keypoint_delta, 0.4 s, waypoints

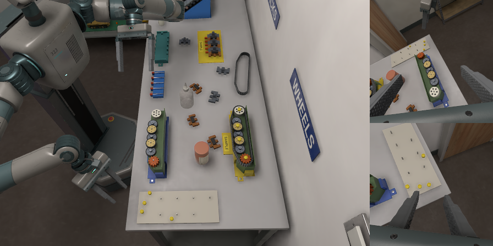R -303 959 324, 40 89 -24, -53 1 -85, 54. L -244 791 774, -3 66 -75, -95 22 23, 128. Base. Camera 1122, -5 84 54, 100 6 0

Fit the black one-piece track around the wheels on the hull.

R500500501500499500500499500 L500500501500500500500499500 B516501453
